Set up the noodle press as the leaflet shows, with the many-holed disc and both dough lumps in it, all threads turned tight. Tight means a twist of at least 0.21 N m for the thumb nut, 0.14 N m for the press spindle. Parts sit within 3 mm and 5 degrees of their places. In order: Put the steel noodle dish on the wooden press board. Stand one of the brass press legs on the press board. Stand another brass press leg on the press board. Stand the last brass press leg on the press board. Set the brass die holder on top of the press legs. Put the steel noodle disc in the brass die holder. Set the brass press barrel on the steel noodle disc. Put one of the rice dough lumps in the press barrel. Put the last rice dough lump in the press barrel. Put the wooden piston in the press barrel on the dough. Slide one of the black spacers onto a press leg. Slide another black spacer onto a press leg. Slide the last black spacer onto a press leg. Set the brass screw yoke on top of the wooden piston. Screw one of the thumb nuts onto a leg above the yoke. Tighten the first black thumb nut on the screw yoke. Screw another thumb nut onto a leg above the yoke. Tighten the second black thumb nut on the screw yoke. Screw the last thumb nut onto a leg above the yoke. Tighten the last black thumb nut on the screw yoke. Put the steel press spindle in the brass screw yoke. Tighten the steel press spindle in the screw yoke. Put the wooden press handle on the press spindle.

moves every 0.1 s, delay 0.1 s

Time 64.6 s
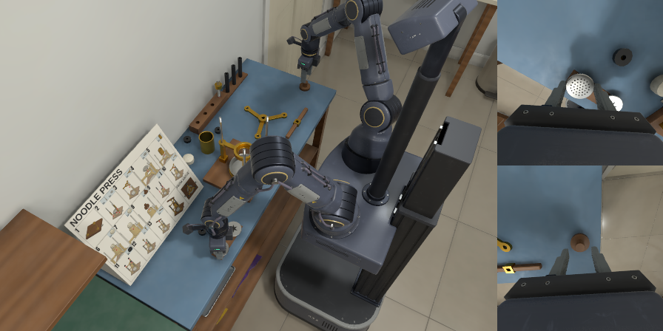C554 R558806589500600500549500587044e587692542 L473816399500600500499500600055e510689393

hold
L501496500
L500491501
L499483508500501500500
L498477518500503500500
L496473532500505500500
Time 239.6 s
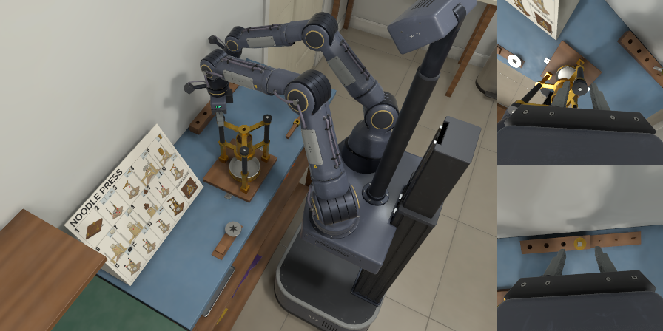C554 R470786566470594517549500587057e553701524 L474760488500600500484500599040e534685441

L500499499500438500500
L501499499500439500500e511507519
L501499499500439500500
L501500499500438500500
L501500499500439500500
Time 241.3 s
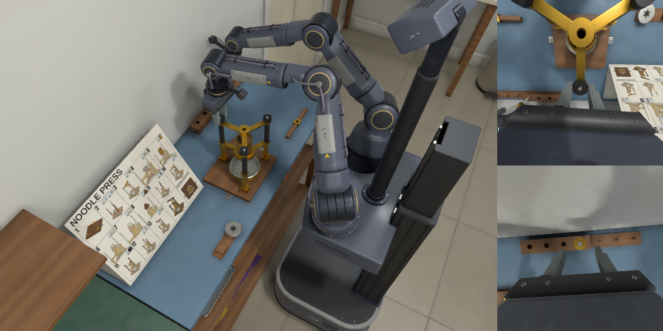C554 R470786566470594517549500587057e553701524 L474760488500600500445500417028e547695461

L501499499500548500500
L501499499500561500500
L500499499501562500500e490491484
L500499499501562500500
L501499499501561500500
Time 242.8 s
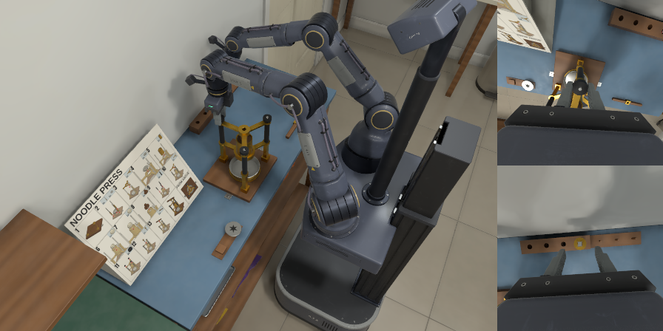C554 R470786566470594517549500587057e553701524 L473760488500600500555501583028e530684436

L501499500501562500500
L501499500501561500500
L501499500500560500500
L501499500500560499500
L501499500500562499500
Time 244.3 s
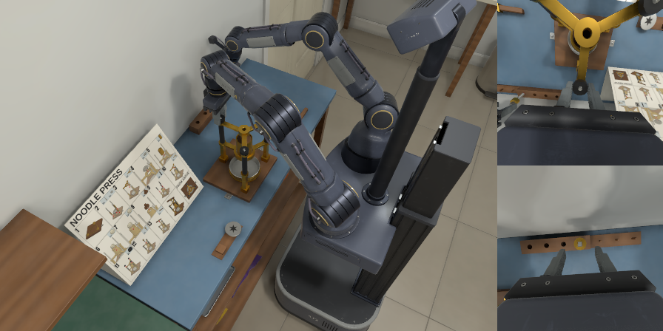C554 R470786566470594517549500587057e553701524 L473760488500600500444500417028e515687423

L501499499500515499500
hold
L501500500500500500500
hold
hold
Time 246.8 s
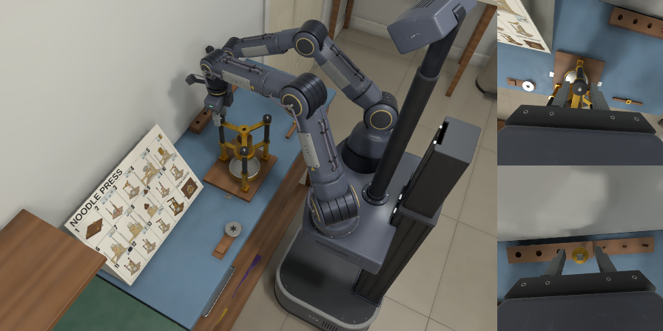C554 R466799568470594516548500588057e547709527 L474760488500600499527500596039e531684438

L501499499500439500500
L501499499500439500500
L500500499500440500500
R501499499 L500500499500438500500
L501499499500439501500e512509519
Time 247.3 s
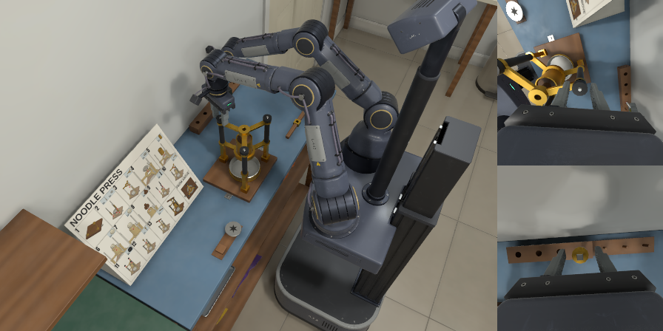C554 R466799568470594516548500588057e547709527 L473760488501600500428500569039e537686445

L501499499500438500500
L501500500500439500500
L500499499500439500500
L501499499500440500500
L501499499500439500500e509513520
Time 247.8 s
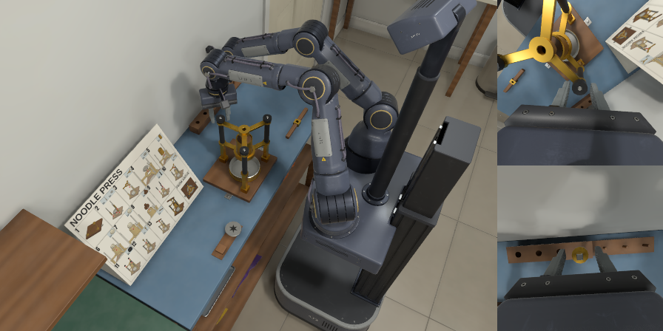C554 R466799568470594516548500588057e547709527 L473760488500600500405500468039e543690454

R501499499500500500460 L501500499500443500461
R501499499500500500460 L501500499500462500500
R501499499500500500460
L500499499500498500500
R500499499500500500460
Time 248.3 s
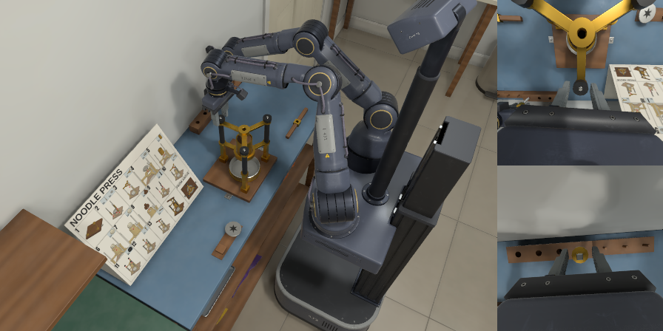C554 R466799568470594516548500588031e547709527 L474760488500600500445500417030e547695461

R500499500500500500469
R501498500
R501494499
R501488499
R500478499 L501499499
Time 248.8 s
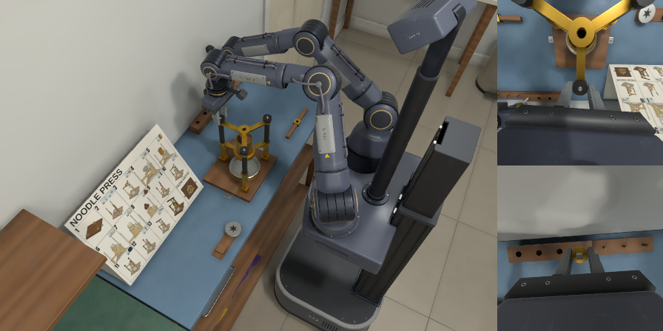C554 R466798568470594516548500588029e547709527 L473760488500600500445500417029e547695461

R500473499
R500475499
R501482499
R501490499
hold
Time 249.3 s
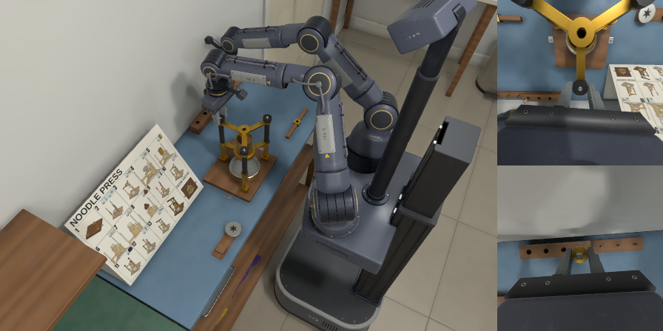C554 R466788568470594516548500588029e550705526 L474760488500600500445500417029e547695461

hold
hold
L501499499500524500500
L501500499500548500500
L501500499500560500500
L501499499500561500500
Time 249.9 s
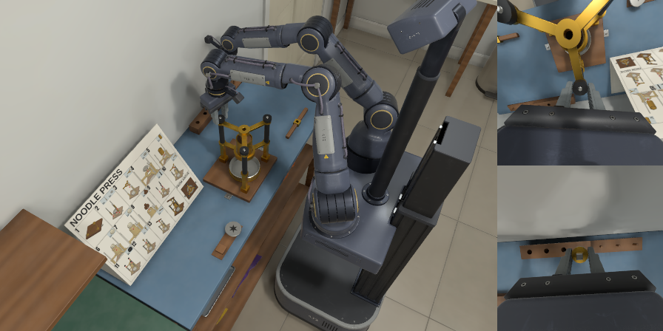C554 R466787568470594516548500588029e550705526 L474760488500600500421500439029e545693458

L501499499501561500500e490491485
L501499499501561500500
L501499499501561500500
L500499499501562500500
L500499499501561500500
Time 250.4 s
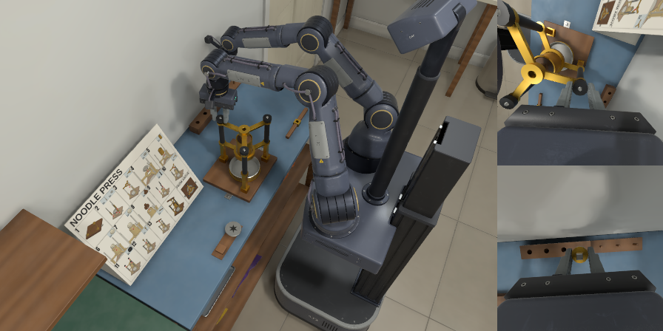C554 R466788568470594516548500588029e550705526 L474760488500600499409500541029e540687449

L501499499501560500500
L501499499501561500500
L501499499501561500500e488498488
L501499500501562500500
L501499500501561500500
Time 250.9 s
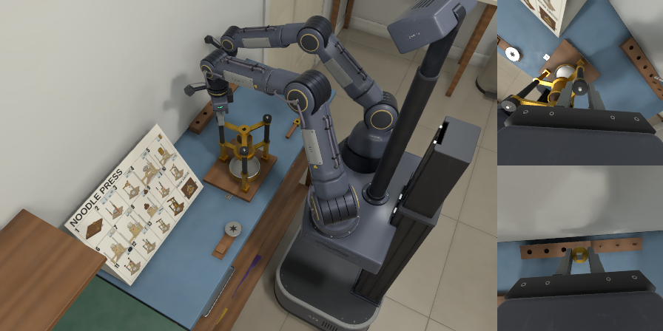C554 R466788568470594516548500588029e550705526 L473760488500600499494501600029e534685441

L501499500501561500500
L501499500501561500500
L501499500501562499500
L501499500501560499500
L501499500501561499500e489502492
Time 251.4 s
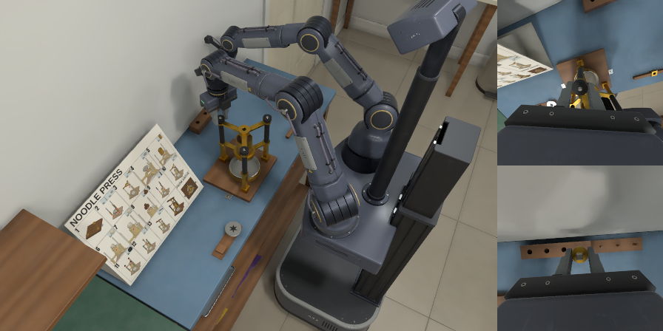C554 R466787568470594516548500588029e550705526 L473760488500600499586501551029e528684434

L501499500501561499500
L502499500500560500500
L502499500500562500500
L502499499500562499500
L501499499500561499500
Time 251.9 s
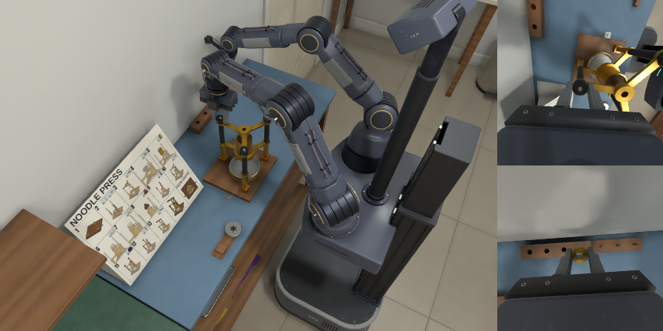C554 R466788568470594516548500588029e550705526 L473760488499600500585500448029e522685429

L501499499500561499500
L501499499500561499500
L501499499500561499500e491504495
L502499499500562500500
L502499499500562500500
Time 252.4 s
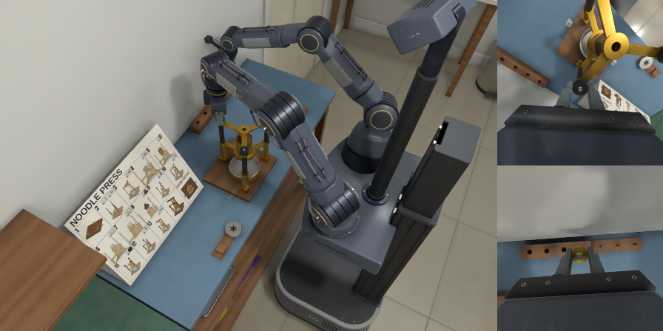C554 R466788568470594516548500588029e550705526 L473760488500600500494500400029e517686424

L502499499500557500500
L501499499500538500500
hold
L501499500500504500500
hold
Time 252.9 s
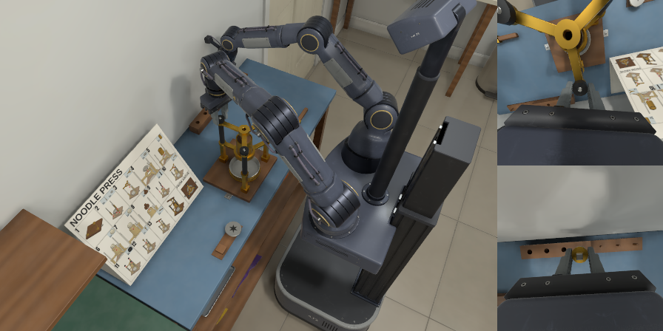C554 R466787568470594516548500588029e550705526 L473760488500600500428500431028e513688422

hold
L501499500500501500512
hold
hold
hold
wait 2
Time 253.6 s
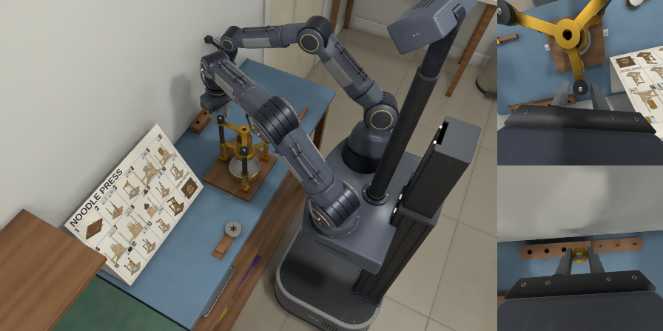C554 R466788568470594516548500588029e550705526 L473760488500600500427500432040e513688422

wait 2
R503495494 L501495499
R505491487 L501489497500497500500
R508483476 L501482491500489500500
R511478466 L500479484500478500500
R513473458e516474474 L500482475500465500500
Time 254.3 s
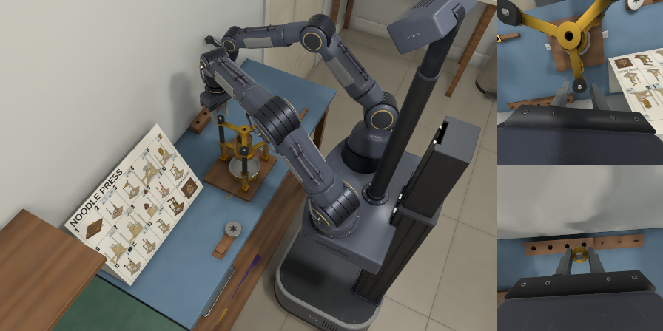C554 R467785563470594516548500588029e552701523 L473757487500600500431500427040e514687421

R514471454e518474472 L499489467500454500520
R515469452e521476473 L499496462500447500500
R515469452e523478475 L499500460500443500500
R515469452500499500500e523481477 L500501461500443500500
R515470453 L499502462500444500500
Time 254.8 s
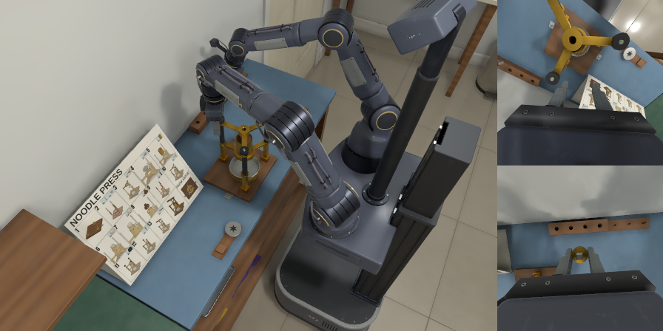C554 R475769538470594517548500588029e565686507 L472752469500600500515500401060e524681408

R515469452 L499502461499443500500
R515469452 L499502461499443500500
R515470453 L499502461500443500500
R515470452 L499502461500443500500
R515470452 L499502461499444500500
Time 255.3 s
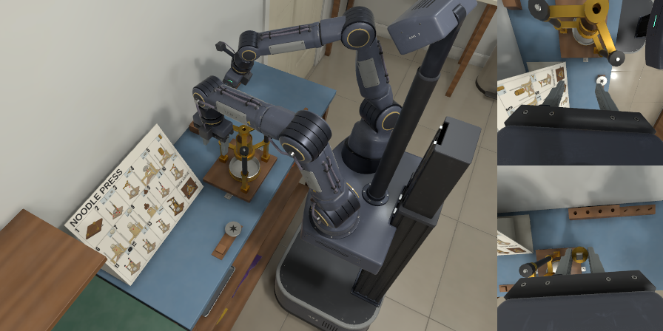C554 R481755516470594516547500588029e575680499 L471753451500600500587500452060e529678400

R515469453 L499502461499443500500
R515470453 L499502462500443500500
R515472452 L500502462500443500500
R515477455 L500502464500448500500
R513484460 L499501468499453500500
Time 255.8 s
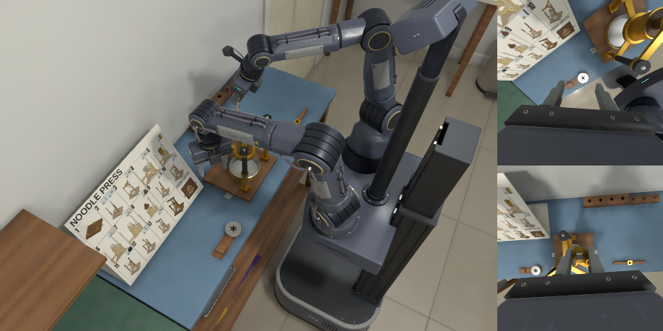C554 R488740491470594516547500588029e583677491 L470755431500600500588500548060e535678391

R510491471 L500501476499465500500
R507496481 L500500485500477500500
R504499492 L501500494500489500500
R502499497
hold
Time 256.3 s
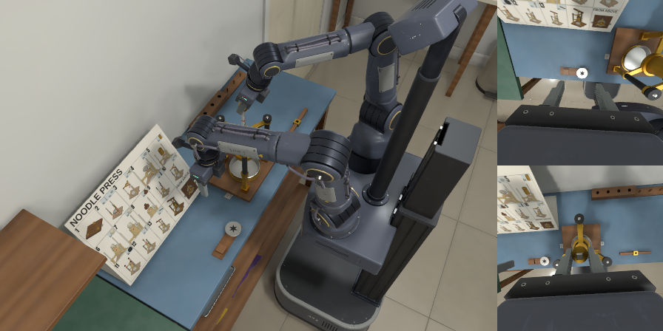C554 R492736477470594516547500588029e586676487 L469756420500600500549500587060e538678387

hold
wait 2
R502499502 L502499501
R503499502 L502499502
hold
hold
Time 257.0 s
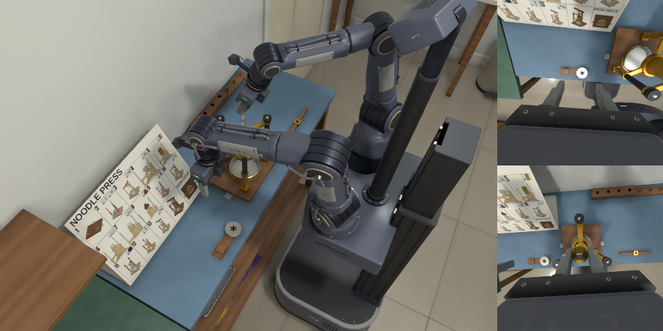C554 R492736477470594516547500588029e586676487 L470756420500600500549500587060e538678387

hold
R501502500500499501500
R501506500
R502510500
R502512500
R502512500
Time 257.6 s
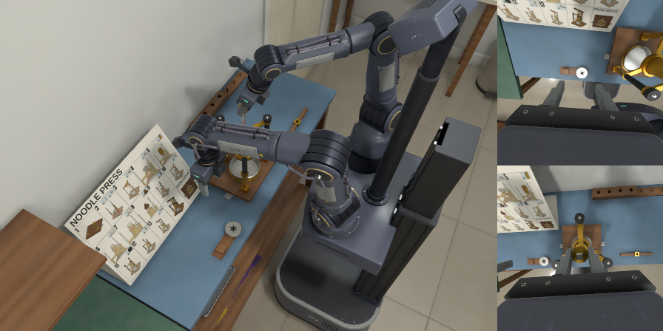C554 R492738477469594516547500589029e586676488 L470756420500600500549500587060e538678387

R501510501
R501508501
R501505500
R502502500
L501499500
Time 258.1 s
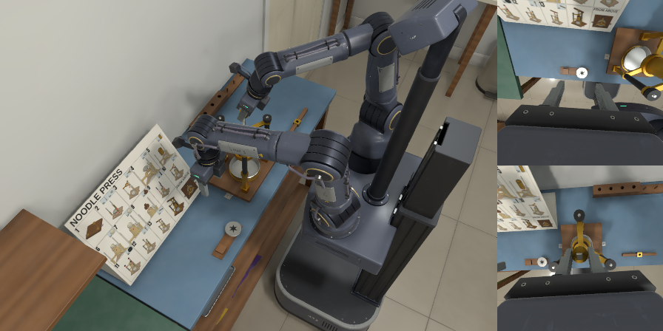C554 R492743477469594516546500589029e586676487 L470756420500600500549500587060e538678387

hold
hold
R501502501500500500521
hold
hold
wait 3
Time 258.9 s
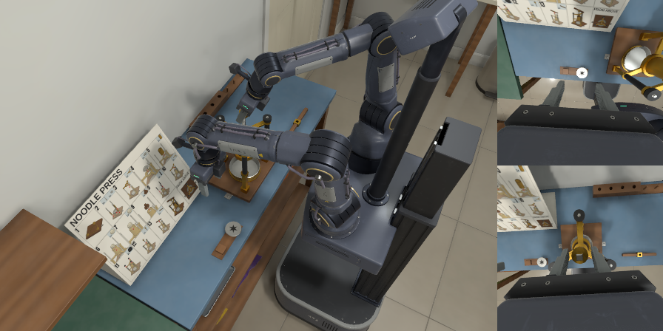C554 R492744477469594516546500589050e586676487 L470756420500600500549500587060e538678387

hold
hold
hold
R501499500499492499500
R501499500499482496500
R502499500498468493500
